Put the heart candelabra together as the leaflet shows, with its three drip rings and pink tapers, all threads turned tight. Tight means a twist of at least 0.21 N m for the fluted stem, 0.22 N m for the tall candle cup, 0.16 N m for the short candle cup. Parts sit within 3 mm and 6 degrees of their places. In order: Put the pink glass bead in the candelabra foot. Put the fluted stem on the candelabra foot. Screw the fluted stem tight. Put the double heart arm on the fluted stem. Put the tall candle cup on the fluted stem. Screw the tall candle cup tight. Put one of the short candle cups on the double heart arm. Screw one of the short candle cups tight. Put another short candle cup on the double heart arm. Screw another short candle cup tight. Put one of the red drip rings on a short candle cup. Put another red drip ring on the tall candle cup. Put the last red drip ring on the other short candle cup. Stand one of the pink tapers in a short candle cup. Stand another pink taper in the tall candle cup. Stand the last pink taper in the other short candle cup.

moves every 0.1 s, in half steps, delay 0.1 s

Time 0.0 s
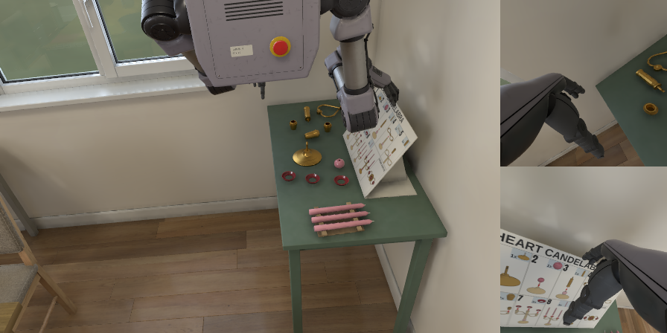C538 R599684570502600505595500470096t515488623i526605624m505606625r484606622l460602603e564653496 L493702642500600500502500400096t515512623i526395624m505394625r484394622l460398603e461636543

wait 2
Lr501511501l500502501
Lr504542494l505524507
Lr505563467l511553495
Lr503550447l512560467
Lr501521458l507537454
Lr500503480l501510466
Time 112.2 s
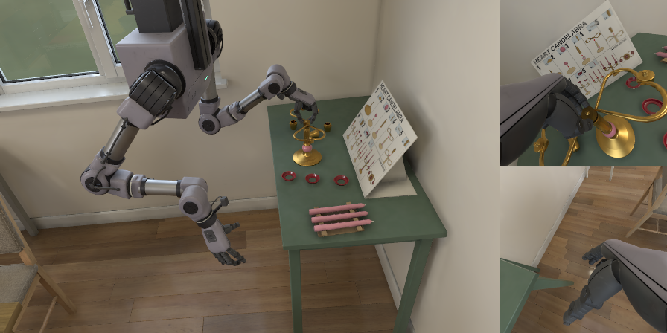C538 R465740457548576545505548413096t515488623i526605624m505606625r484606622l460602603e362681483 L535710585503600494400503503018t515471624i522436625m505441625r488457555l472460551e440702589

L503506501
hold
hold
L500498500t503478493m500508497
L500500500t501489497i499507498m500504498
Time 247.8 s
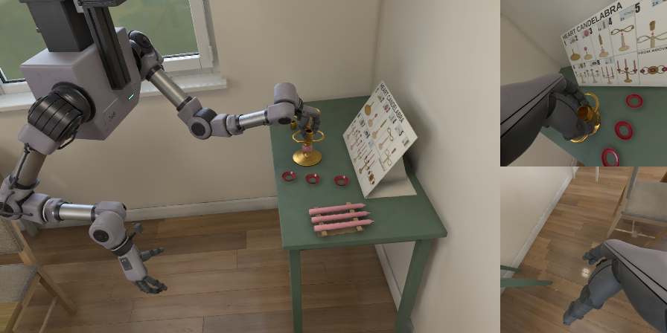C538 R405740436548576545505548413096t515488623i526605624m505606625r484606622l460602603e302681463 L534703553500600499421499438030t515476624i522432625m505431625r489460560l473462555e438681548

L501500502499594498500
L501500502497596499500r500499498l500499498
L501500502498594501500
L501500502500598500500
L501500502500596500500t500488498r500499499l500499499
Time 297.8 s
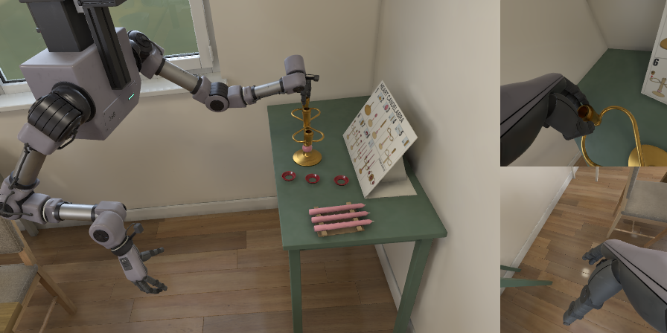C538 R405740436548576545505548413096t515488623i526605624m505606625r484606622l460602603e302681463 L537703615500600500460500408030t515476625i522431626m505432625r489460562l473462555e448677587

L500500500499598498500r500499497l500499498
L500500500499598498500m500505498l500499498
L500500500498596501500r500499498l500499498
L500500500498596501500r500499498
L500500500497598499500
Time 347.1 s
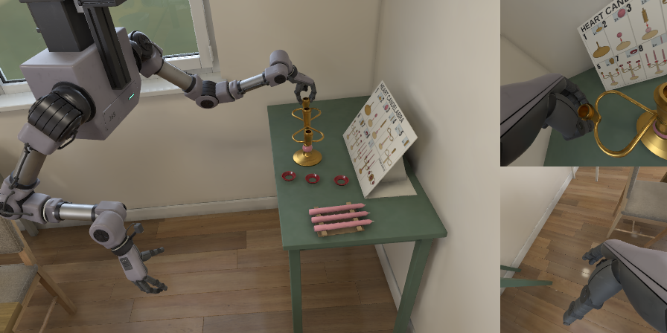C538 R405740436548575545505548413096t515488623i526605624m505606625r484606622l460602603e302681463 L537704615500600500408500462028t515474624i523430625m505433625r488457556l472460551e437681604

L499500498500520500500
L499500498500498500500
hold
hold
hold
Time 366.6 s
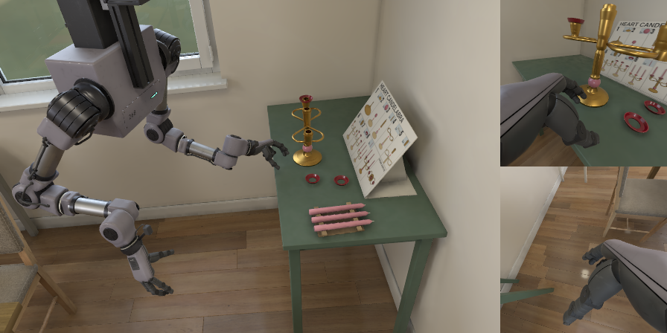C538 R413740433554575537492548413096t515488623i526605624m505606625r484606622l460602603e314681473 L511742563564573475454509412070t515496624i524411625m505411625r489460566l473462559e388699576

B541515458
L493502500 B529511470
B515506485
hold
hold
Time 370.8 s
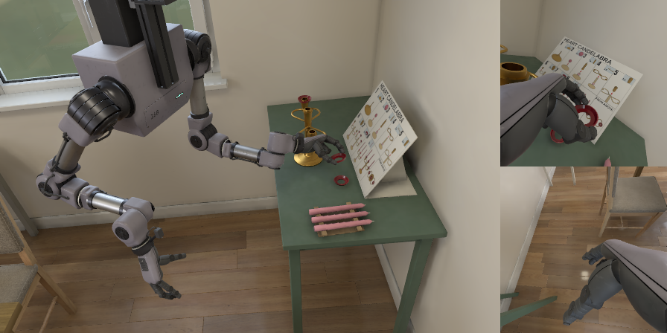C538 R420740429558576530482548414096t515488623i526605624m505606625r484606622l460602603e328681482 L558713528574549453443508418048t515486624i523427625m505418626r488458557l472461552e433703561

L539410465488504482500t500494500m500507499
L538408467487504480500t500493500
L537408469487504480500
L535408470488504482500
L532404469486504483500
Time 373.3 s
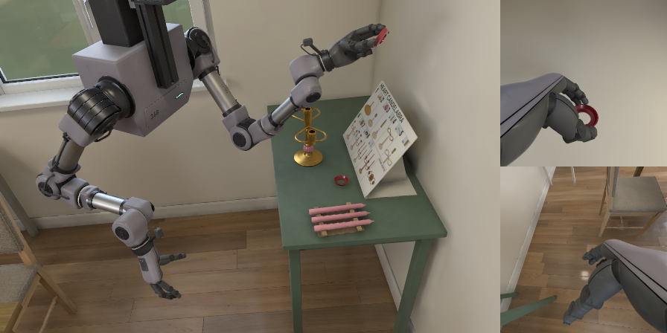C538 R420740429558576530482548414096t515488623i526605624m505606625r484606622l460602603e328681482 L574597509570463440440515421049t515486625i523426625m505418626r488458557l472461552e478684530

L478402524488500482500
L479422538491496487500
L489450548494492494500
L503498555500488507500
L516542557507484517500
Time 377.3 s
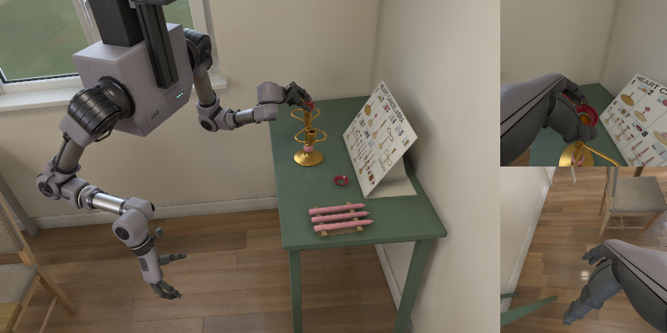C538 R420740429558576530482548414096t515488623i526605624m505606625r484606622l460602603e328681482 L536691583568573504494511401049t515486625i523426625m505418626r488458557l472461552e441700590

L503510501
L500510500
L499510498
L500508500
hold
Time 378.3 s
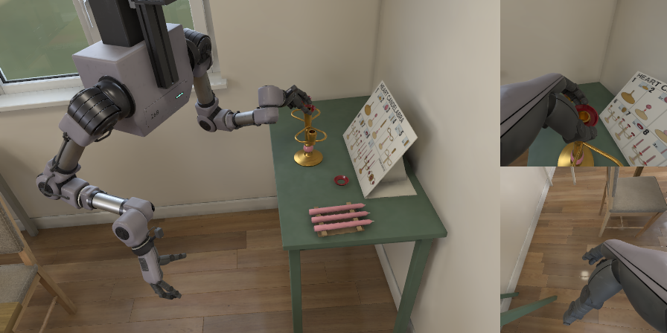C538 R420740429558576530482548414096t515488623i526605624m505606625r484606622l460602603e328681482 L537694583568573504494511401049t516486625i523426625m505418626r488458557l472461552e439700590

Li500499500
Lt500501500i500498500m500499500
Lt500501500m500499500
Lt500502500i500497500m500498500
Lt500505500i501493500m500495500r500501502l500501502
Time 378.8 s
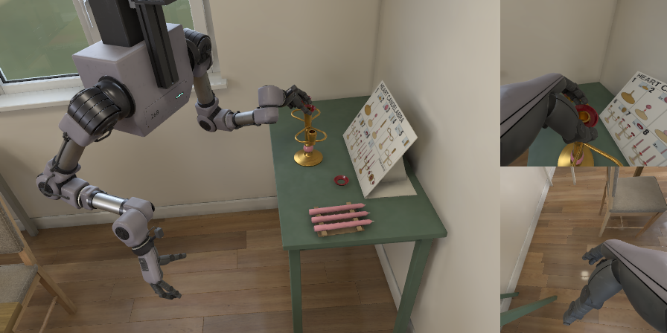C538 R420740429558576530482548414096t515488623i526605624m505606625r484606622l460602603e328681482 L537693583568573504494511401053t515488625i523424625m505416626r488458557l472461552e439700590

Lt500508500i501488500m500492500r500501505l500501504
Li501489500m500494500r500501505l500502505
Lm500498499r500501506l500501505
Lm500501499
Lm500502500r500500503l500500502
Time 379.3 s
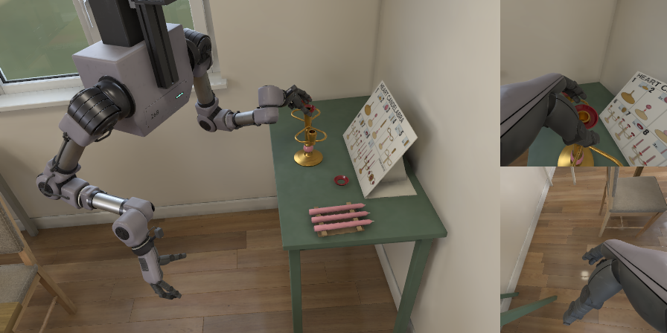C538 R420740429558576530482548414096t515488623i526605624m505606625r484606622l460602603e328681482 L537693583568573504494511401071t515496625i524411625m505409625r489460564l473463558e439700590

Lm500501500
Lr500500501l500500501
L500498500
hold
L493490500
L487478499
L489468495503502501500
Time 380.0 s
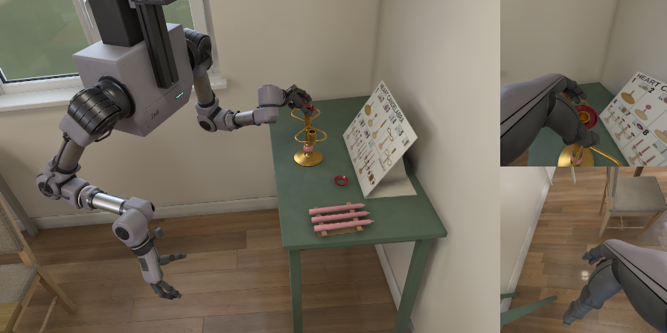C538 R420740429558576530482548414096t515488623i526605624m505606625r484606622l460602603e328681482 L536693583568573504494511401071t515496625i524411625m505411625r489460566l473462560e439700590

L501462490504506499500
L528466484508512497500
L559478478511516495500
L579490467510520493500
L584496457506522491500
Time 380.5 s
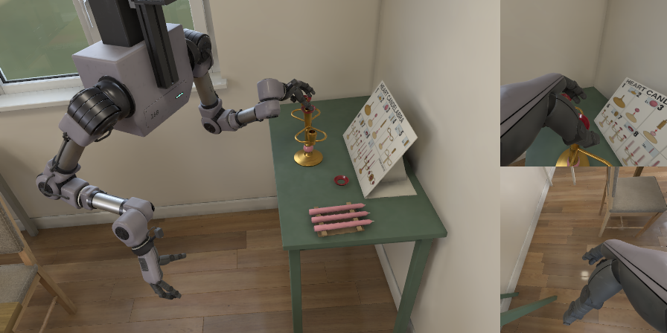C538 R420740429558576530482548414096t515488623i526605624m505606625r484606622l460602603e328681482 L541685580570572502486517402071t515496625i524411625m505411625r489460566l473462560e445701586

L575508446501522490500
L564520436495520489500
L554532429488516489500
L546542421485514491500
L543550419486512493500
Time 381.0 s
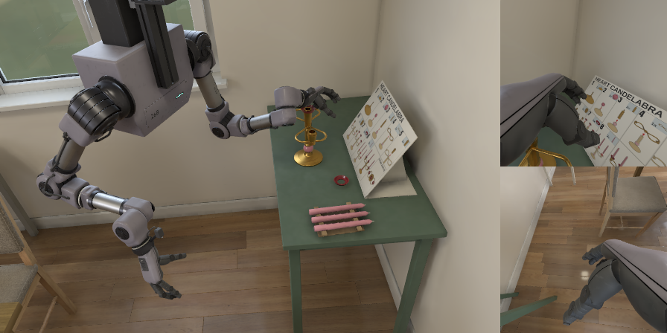C538 R420740429558576530482548414096t515488623i526605624m505606625r484606622l460602603e328681482 L560687565575566489471518406071t515496625i524411625m505411625r489460566l473462560e453702575

L540554419487510494500
L538558423488508496500
L534562425490508499500
L525568433492506503500
L518576440496506505500
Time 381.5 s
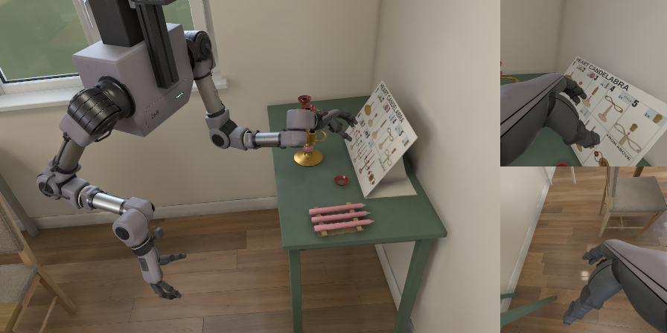C538 R420740429558576530482548414096t515488623i526605624m505606625r484606622l460602603e328681482 L571701543576561476463509407071t515496625i524411625m505411625r489460566l473462560e454701560

L506584455499506506500
L493590471501504509500
L478588493504502509500
L466588510507502510500
L454584525507500510500
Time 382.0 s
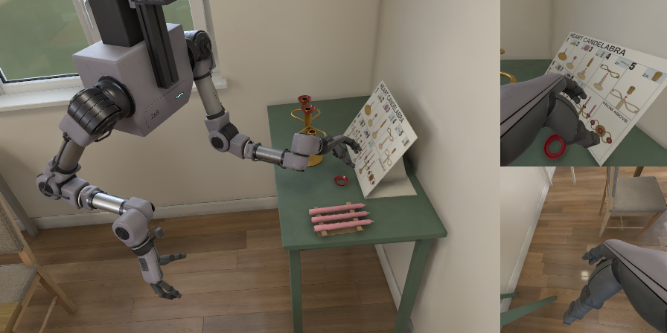C538 R420740429558576530482548414096t515488623i526605624m505606625r484606622l460602603e328681482 L572723533571565474460507409071t515496625i524411625m505411625r489460566l473462560e453701554

L451574535508498509500
L457556533507500507500
L465542528504500507500
L481524518
L493510507
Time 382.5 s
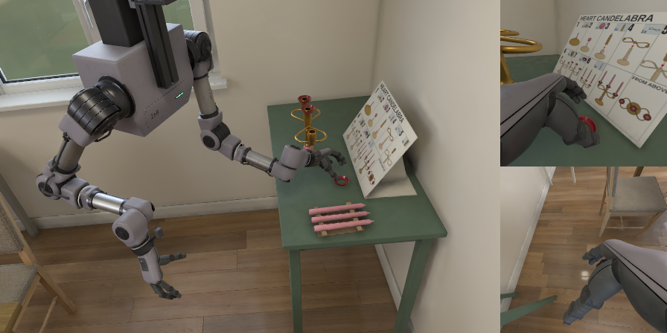C538 R420740429558576531482548414096t515488623i526605624m505606625r484606622l460602603e328681482 L560741541566572478459509409071t515496625i524411625m505411625r489460566l473462560e445703560

hold
hold
L505512497
L511526495
L516534495
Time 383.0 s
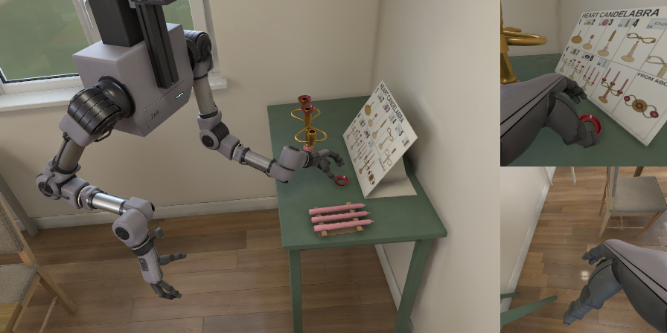C538 R420740429558576530482548414096t515488623i526605624m505606625r484606622l460602603e328681482 L560744542565573478459509409071t515496625i524411625m505411625r489460566l473462560e445703561

L516536495
L511530495
L508524497501500502500
L506514498
hold
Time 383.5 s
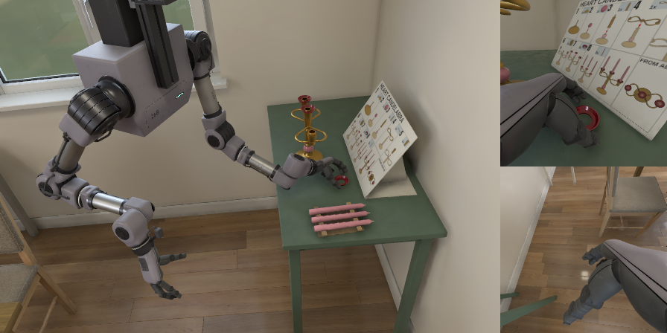C538 R420740429558576530482548414096t515488623i526605624m505606625r484606622l460602603e328681482 L563752540565573479459510409071t515496625i524411625m505411625r489460566l473462560e450702560

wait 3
Li500502500m500502500
Lt499496500i499505500m500505500
Lt499493500i499509500m500508500
Lt499490500i500505500m500510500
Lt499490500i500505500m500505500
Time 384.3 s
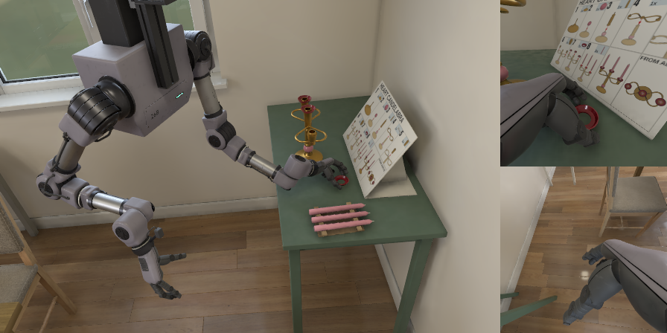C538 R420740429558576530482548414096t515488623i526605624m505606625r484606622l460602603e328681482 L564753540565573479459510409063t516493625i524416625m505415625r489460566l473462560e451702559

Lt500497500i500504500m500504500
Lt500499500i500502500m500502500
Lt500496499i500502500m500505499r500500498l500500498
L500498500t500494499i500502500r500500497
L499484498t500491499i500504500m500507499l500500497
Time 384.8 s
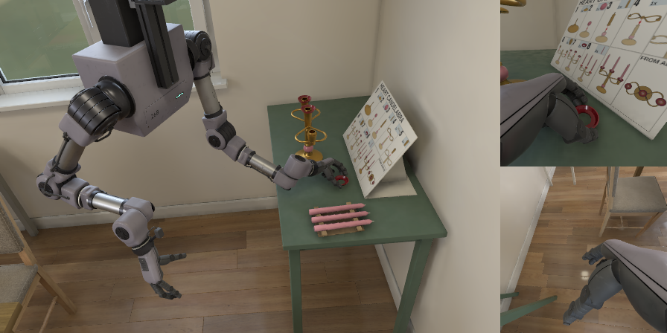C538 R420740429558576530482548414096t515488623i526605624m505606625r484606622l460602603e328681482 L563753540565573479459510409054t515489625i523421625m505419626r489460566l473462559e451702559

L501466494i500504500r500500497
L508444487501502497500m500508499r500500497l500500498
L518426481501506497500t500491499i500503499m500509498l500500498
L528416474501510494500r500500497l500500498
L534414468501512494500
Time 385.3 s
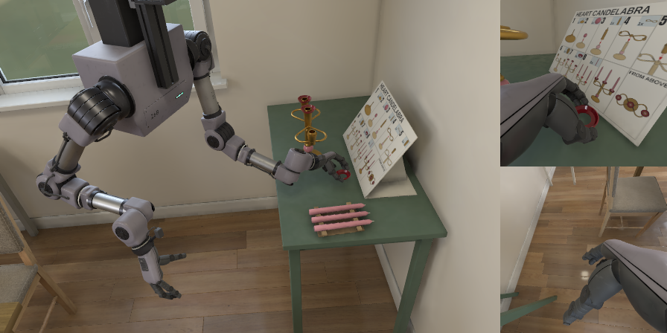C538 R420740429558576530482548414096t515488623i526605624m505606625r484606622l460602603e328681482 L565742538565572478458510410049t515487624i523426625m505420626r489460561l473462555e450702558

L531410467502514492500r500499497l500499498
L525406472501514490500
L508410483501514490500
L493408493501512490500r500499499l500499498
L476412511498508489500
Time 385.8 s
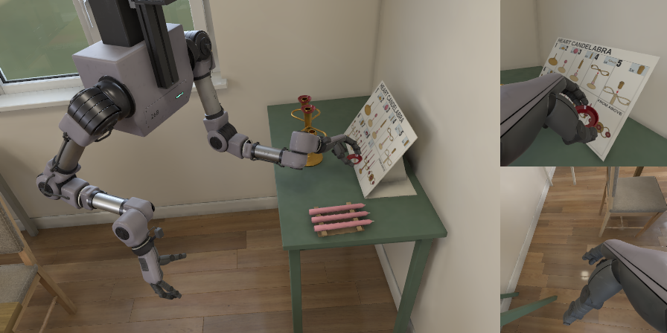C538 R420740429558575530482548414096t515488623i526605624m505606625r484606622l460602603e328681482 L572717530567568470448515416049t515487624i523428624m505420626r488459557l473462553e452701554

L464418529496502491500
L457422543496498491500r500499499l500499499
L455430551496496491500
L454436557496496493500
L450444559497498499500
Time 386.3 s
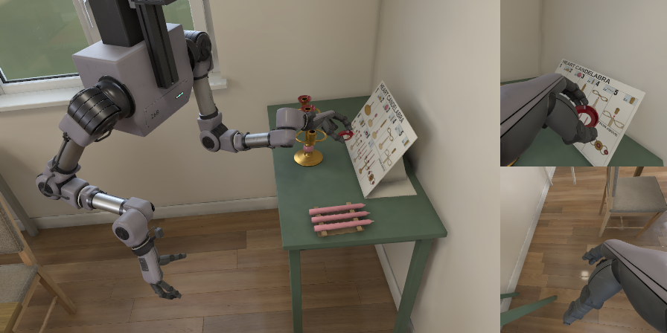C538 R420740429558575531482548414096t515488623i526605624m505606625r484606622l460602603e328681482 L562695538572561467448517417049t515487624i523428624m505420626r488457556l472460551e444702559

L443462555499504506500
L436486545502510511500
L430514532505518516500
L431532519508522519500
L443536511508520519500
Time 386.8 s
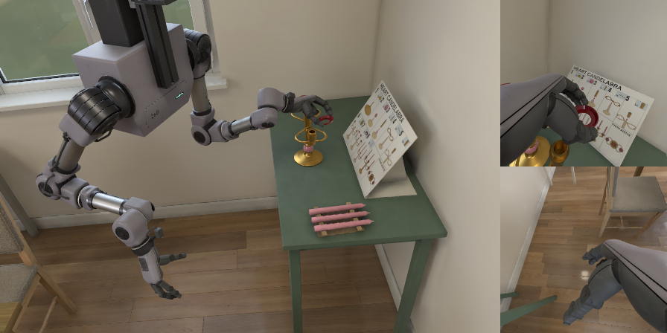C538 R420740429558575531482548414096t515488623i526605624m505606625r484606622l460602603e328681482 L546688551566565463441514420049t515487624i523428624m505420626r488457556l472460551e433703572

L458530506504516514500
L479518502
hold
L499500498501500502500
hold
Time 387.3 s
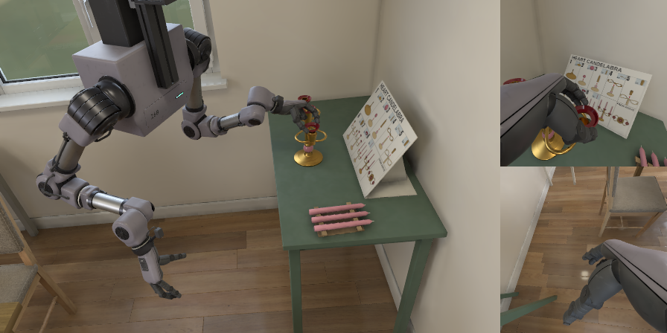C538 R420740429558576531482548414096t515488623i526605624m505606625r484606622l460602603e328681482 L536695552555572458431510428049t515487624i523428624m505420626r488457556l472460551e424701579

L500500500
hold
L502504499
L502510499503500501500
L502512499
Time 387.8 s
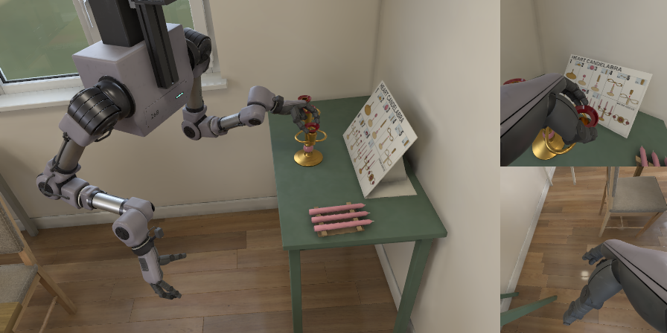C538 R420740429558576530482548414096t515488623i526605624m505606625r484606622l460602603e328681482 L536695552554573458431510428049t515487624i523428624m505420626r488457556l472460551e425701578

L502512499504500499500
L501510502
L500512500
L500512500
L500512500
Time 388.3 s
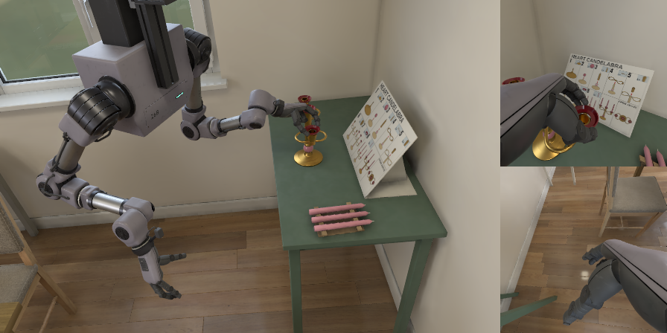C538 R420740429558576530482548414096t515488623i526605624m505606625r484606622l460602603e328681482 L536698552554574460431512428049t515487624i523428624m505420626r488457556l472460551e423701578

L500510500
hold
hold
Lt500493500
Lt500497500m500504499
L500500500t500501500m500499500
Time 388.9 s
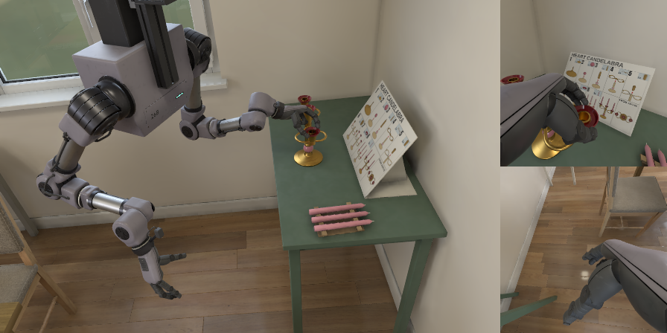C538 R420740429558576530482548414096t515488623i526605624m505606625r484606622l460602603e328681482 L536700552554574460431512428049t516487624i523428624m505420626r488457556l472460551e422701579

Li500499500
Lm500499500
Lt500501500i500498500m500499500
Lt500502500i500497500m500498500
Lt500506500i501493500m500495500r500501502l500501501
Lt500506500i501488501m500494500r500501505l500501504
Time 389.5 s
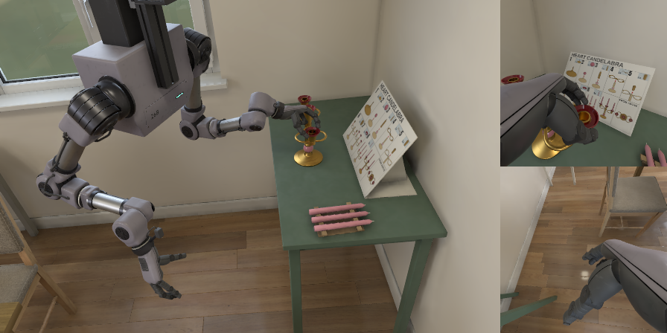C538 R420740429558576530482548414096t515488623i526605624m505606625r484606622l460602603e328681482 L536700552554574460431512428053t516489624i523426624m505417626r488457556l472460551e423701579

Lt499503500m500497500r500503506l501503505
Lr500502506l501502506
Li500498500r500501505l500501505
hold
Lr500500502
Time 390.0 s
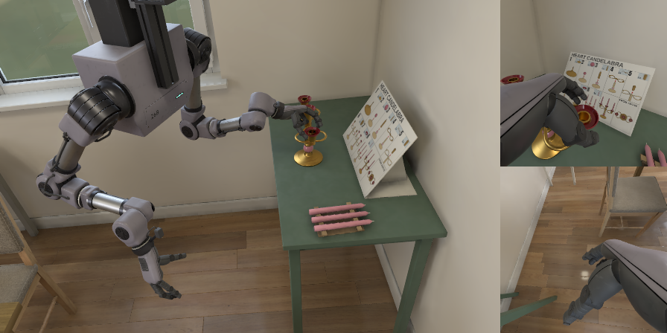C538 R420740429558576530482548414096t515488623i526605624m505606625r484606622l460602603e328681482 L536700552554574460431512428066t515494624i524414625m505413626r489460564l473463558e423701579

Ll500500501
Lr500500501
L500498500
L495490503
L491478508
L490466507503504501500
L494462499504508499500
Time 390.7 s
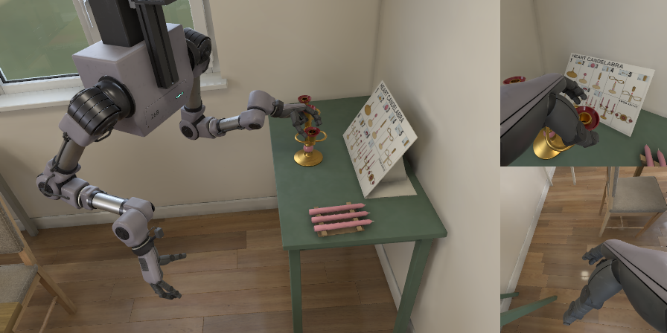C538 R420740429558576530482548414096t515488623i526605624m505606625r484606622l460602603e328681482 L535698553554574460431512428066t515494624i524413625m505413626r489460566l473463560e422701579

L511468481507516500500
L530484461511526498500
L542494448512532497500
L546500443515534497500
L544504442515534497500
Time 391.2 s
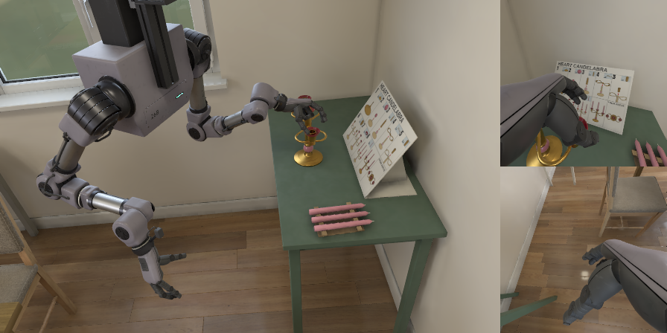C538 R420740429558576530482548414096t515488623i526605624m505606625r484606622l460602603e328681482 L540692546548577457420518443066t515494624i524413625m505413626r489460566l473463560e431702576

L541510442515534497500
L534516446514534500500
L531522446516534502500
L528526448517534501500
L524532446517534501500
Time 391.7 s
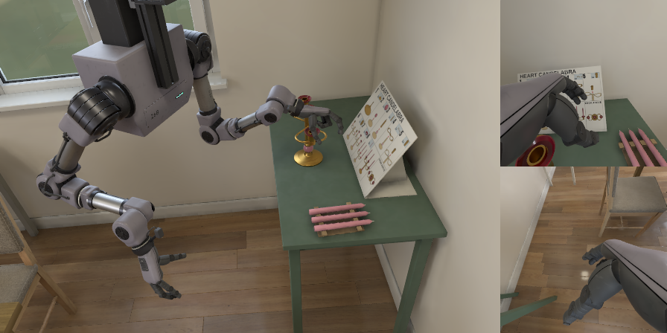C538 R420740429558576530482548414096t515488623i526605624m505606625r484606622l460602603e328681482 L550695531534583456407524474066t515494624i524413625m505413626r489460566l473463560e444703570

L518538447516534502500
L515542447517534503500
L512544449517534503500
L509544448515534505500
L504544452515534505500
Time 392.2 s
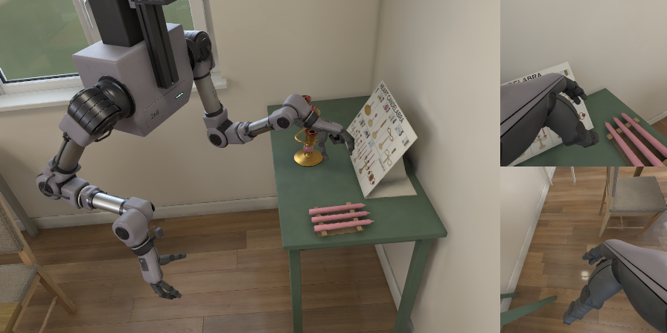C538 R420740429558576530482548414096t515488623i526605624m505606625r484606622l460602603e328681482 L555706517519590461403524508066t515494624i524413625m505413626r489460566l473463560e452702562

L501540454514532503500
L498536453514532503500
L498532453514534503500
L499530455516534502500
L499528458514534500500
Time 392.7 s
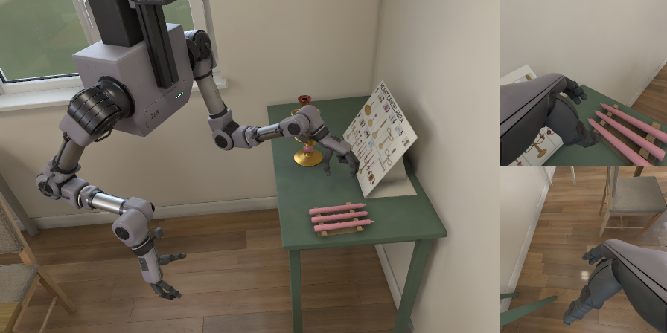C538 R420740429558576530482548414096t515488623i526605624m505606625r484606622l460602603e328681482 L555716504505595470410517541066t515494624i524413625m505413626r489460566l473463560e458700555

L497524459513534498500
L498520461513534498500
L500518464513534498500
L500516467513534498500
L500518467511534498500
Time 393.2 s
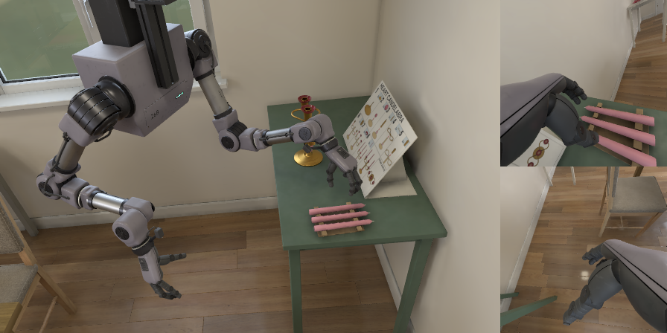C538 R420740429558576530482548414096t515488623i526605624m505606625r484606622l460602603e328681482 L554723494498599483428510569066t515494624i524413625m505413626r489460566l473463560e465696547

L501520468511534498500
L502522470509534496500
L502524470509536496500
L501528473508536497500
L500530474507536496500
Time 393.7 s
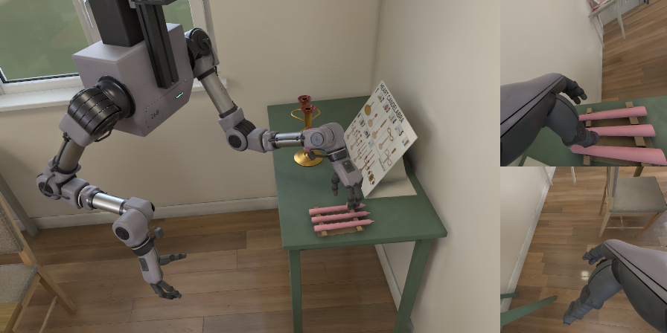C538 R420740429558576530482548414096t515488623i526605624m505606625r484606622l460602603e328681482 L554729486497600494455504589066t515494624i524413625m505413626r489460566l473463560e473691540

L499532477505534497500
L496534479503534498500
L495530482502530496500
L496524486502522496500
L497516492502514499500
